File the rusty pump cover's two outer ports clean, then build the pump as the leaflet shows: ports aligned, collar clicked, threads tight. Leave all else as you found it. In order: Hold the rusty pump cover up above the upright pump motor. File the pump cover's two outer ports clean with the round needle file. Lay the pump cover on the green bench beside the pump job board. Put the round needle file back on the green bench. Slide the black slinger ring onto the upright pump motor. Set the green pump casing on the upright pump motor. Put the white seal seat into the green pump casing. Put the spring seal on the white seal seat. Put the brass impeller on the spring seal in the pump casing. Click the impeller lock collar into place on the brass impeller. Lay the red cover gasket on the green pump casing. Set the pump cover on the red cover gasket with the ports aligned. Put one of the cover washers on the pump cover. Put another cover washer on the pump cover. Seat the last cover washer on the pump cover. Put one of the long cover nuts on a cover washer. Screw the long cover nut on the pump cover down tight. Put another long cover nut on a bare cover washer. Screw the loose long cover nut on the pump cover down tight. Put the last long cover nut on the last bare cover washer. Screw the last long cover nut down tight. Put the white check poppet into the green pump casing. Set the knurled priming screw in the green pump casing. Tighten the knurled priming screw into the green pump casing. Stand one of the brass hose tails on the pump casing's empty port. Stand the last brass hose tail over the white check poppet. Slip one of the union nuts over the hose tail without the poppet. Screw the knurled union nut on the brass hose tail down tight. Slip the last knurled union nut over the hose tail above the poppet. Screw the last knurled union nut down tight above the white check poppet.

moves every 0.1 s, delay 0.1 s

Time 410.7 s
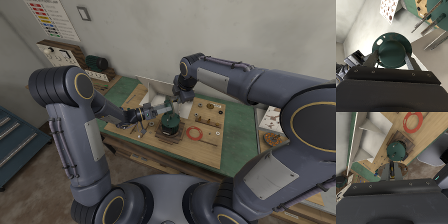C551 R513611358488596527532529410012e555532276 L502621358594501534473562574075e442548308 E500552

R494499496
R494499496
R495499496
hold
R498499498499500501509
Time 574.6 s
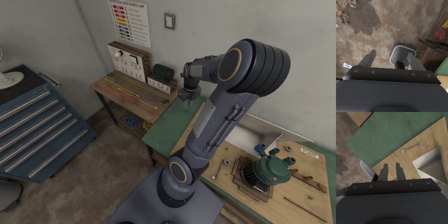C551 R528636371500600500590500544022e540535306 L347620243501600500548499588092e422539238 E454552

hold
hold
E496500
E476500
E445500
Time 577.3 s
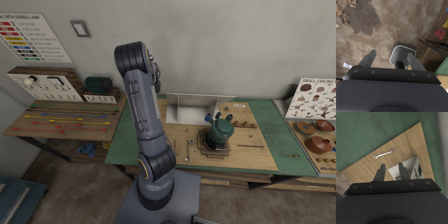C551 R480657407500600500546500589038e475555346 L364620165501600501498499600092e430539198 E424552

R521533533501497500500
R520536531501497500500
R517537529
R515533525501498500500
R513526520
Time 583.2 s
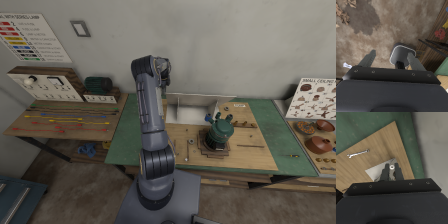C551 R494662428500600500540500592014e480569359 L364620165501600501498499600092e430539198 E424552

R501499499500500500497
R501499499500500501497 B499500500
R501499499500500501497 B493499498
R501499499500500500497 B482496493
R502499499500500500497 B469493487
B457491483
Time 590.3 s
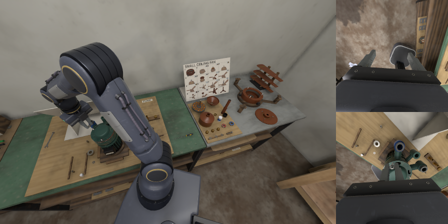C551 R399637339501600500549500587014e462539313 L364620165501600501498499600092e431538198 E424552

R505513500
R505513500500500500497
R503509500500500501497
R502507500500500501497
R501505500501500500497
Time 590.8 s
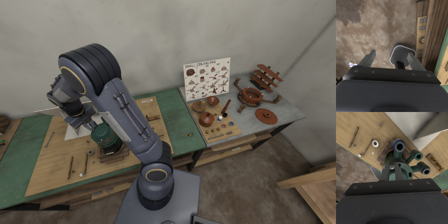C551 R401643339500600499548501587015e460540313 L364620165501600501498499600092e431539198 E424552

hold
R501501500500500500497
hold
R501500501500500500497
R501500501500500500497
R501500501500500500497
R501500501500500500497
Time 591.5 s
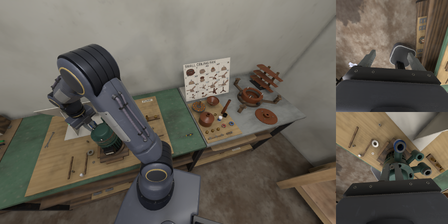C551 R401643339500600499548500588014e459540313 L364620165501600501498499600092e431539199 E424552

R501500501501500500497
R501500501501500500497
R501500501500500500497
R501500501500500500497
R501500501500500500497
R501502500500500501497
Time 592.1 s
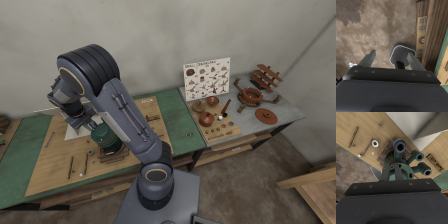C551 R401643339501600500548500588014e459540313 L364620165501600501498499600092e431539199 E424552

R501504500500500501497
R501506500
R501507500
hold
hold
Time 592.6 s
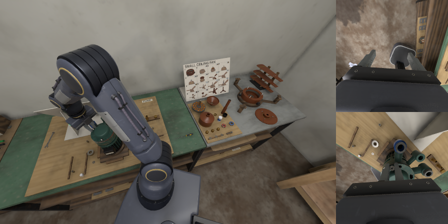C551 R400645339500600500548500588014e459540313 L364620166501600501498499600092e431539199 E424552

R501502500500500500510
R501502500500500500508
hold
hold
hold
R501491499
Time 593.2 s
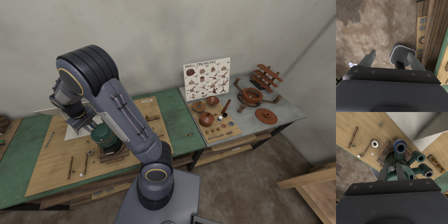C551 R400646339500600500548500588022e458540313 L364620165501600501498499600092e431539198 E424552

R500479498500500500508
R498476492501508500500
R494483483501520500500
R490492475500530500500
R488498471500535500500
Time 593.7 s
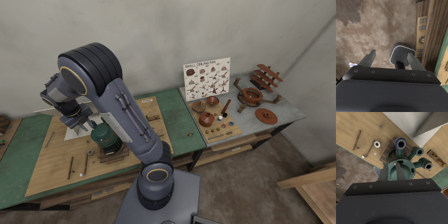C551 R398637334500600500564500577030e461538309 L364620165501600501498499600092e431538198 E424552

R489508470500535500500e484502477
R489519470500534500500e478505475
R489532473500532500500
R490544476500530501500
R493552480500524501500
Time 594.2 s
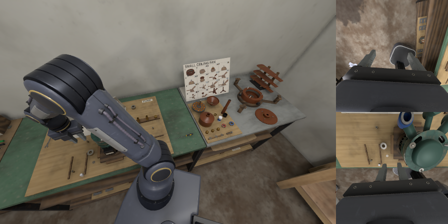C551 R392647319501600500597499525030e448542297 L364620165501600501498499600092e431539199 E424552

R495554484500518501500
R496553489499512500500
R497551492499509500500
R498543494500507501500
R500533495500505501500
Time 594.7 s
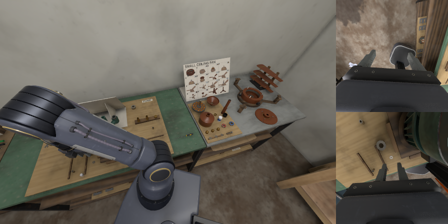C551 R389676312501600500600499497030e431556293 L364620165501600501498499600092e431538198 E424552

R501521497500503501500
hold
R501501500
hold
hold
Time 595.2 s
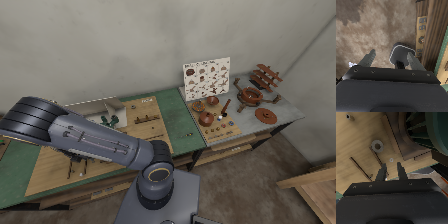C551 R389683311500600500600500494030e428559293 L364620165501600501498499600092e431538198 E424552

hold
hold
R501499501
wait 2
R501501500500501500500
R501509500500506500500
R501518501500510500500
R501521501500511500500
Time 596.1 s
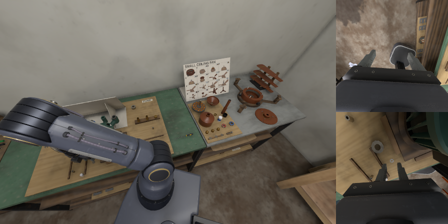C551 R389686311500600500599500488030e425562293 L364620165501600501498499600092e431538199 E424552

R501519500500511500500
R501515500
R501511500
R501508500
R501505500
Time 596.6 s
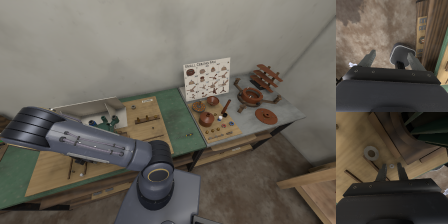C551 R389695312500600500597500477030e421567293 L364620165501600501498499600092e431538198 E424552

hold
hold
R501501500500500500497
hold
R501501500500500500497
hold
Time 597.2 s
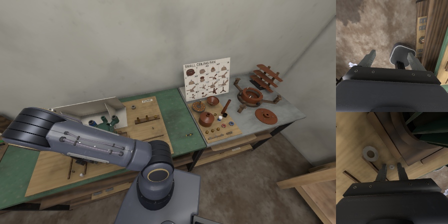C551 R389695312500600500597500477027e421568293 L364620165501600501498499600092e431539199 E424552

R501501500500500500497
hold
R501501501500500500497
hold
R502501501500500500497
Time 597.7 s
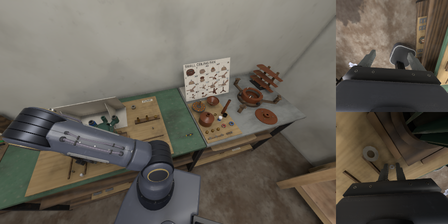C551 R388695312500600500597500477021e421568294 L364620166501600501498499600092e431538199 E424552

hold
R502501500500500500497
hold
R501501500500500500497
hold
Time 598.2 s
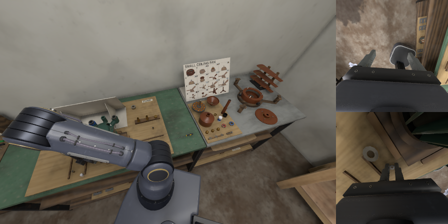C551 R389695312500600500597500477014e421568294 L364620165501600501498499600092e431538199 E424552

R501501500500500500497
R501501500500500500497
R501501500500500500497
R501501500500500500497
R501501500500500500497
R501499500500500500497
R502489501500500500497
R502474501500500500497
R504460503500501500497
R506452505500501500497
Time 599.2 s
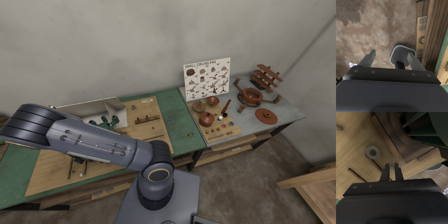C551 R389686312500600500597500476014e426561292 L364620165501600501498499600092e431538198 E424552

R508448507500502500497
R509447508500502500497
R510446510500502500497
R511446511500502500497
R514448513500503499497
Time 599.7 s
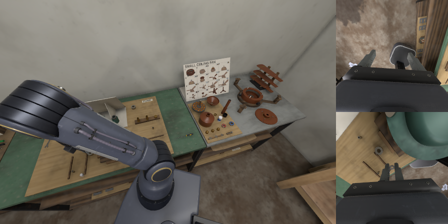C551 R394657317499600500596501473014e445544292 L364620165501600501498499600092e431538199 E424552

R517450516500503499497
R522456523500504500497
R529465529500506500497
R535480535500508499500
R538492538501508499500
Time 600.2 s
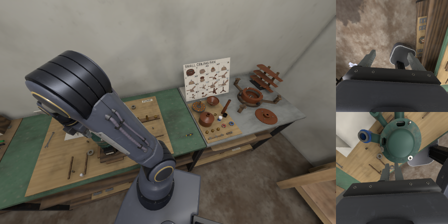C551 R407637330500600499593500463014e464535298 L364620165501600501498499600092e431539199 E424552

R538498538501508499500
R535500535500507500500
R529500528500506500500
R522500521500505500500
R512499511
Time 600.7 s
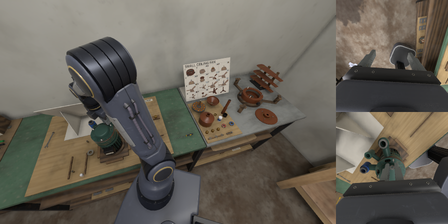C551 R423637346500600500588500452014e473534305 L364620165501600501498499600092e430539198 E424552

hold
R501499500501500500497
R501500500501500500497
hold
R501499499500500500497
R501499499500500500497
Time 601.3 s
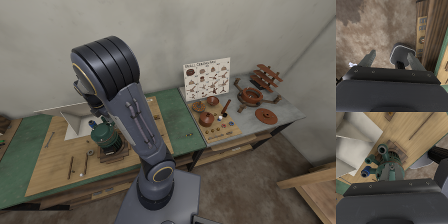C551 R424637347500600500588500452014e473534306 L364620165501600501498499600092e431539198 E424552

hold
R501500500500500500497
R501500500500500500497
R500500499500500500497
R500506498500500500497
R499512497
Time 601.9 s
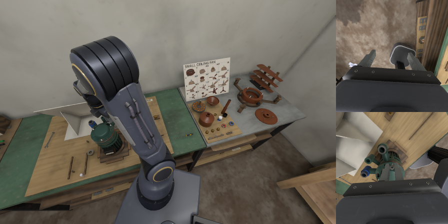C551 R423638347500600500588500452014e472534305 L364620165501600501498499600092e431539198 E424552

R499513497500500500497
R500510498500500500497
R501506500
R501504500
R501503500
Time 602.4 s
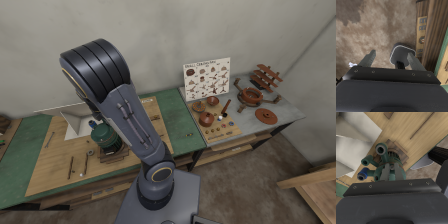C551 R423643346500600500588500452014e468535305 L364620165501600501498499600092e431539199 E424552

hold
hold
R501501500
R501501500500500501497
R501502500500500501497
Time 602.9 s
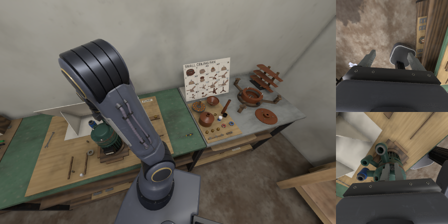C551 R423644346500600500588500452013e468535306 L364620165501600501498499600092e431539199 E424552

R502504500500500500497
R502504500500500500497
R501503499
R501502499500500500497
hold
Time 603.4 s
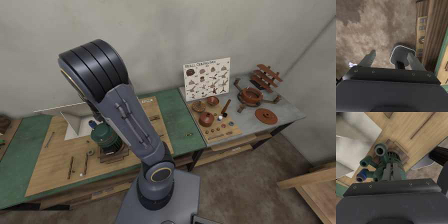C551 R423645346500600500588500452006e467535306 L364620165501600501498499600092e430539198 E424552

hold
R501502500500500500515
hold
hold
hold
hold
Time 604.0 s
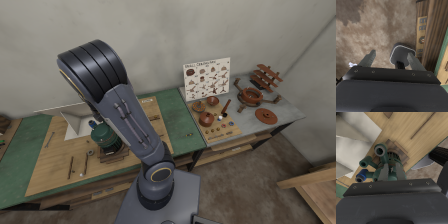C551 R423646346500600500588500452021e466535306 L364620165501600501498499600092e431539198 E424552

hold
R501493499
R502480500
R510476504500493500504
R524482509500482500500
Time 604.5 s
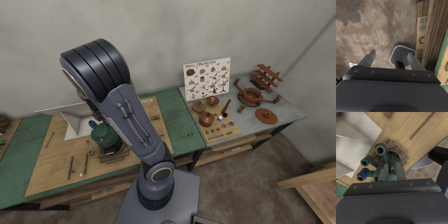C551 R424640346500600500588500453021e473534306 L364620165501600501498499600092e431539198 E424552

R535498514500474500500
R540516516500473500500
R540529517500473500500
R539535516500473500500
R538538516501472500500
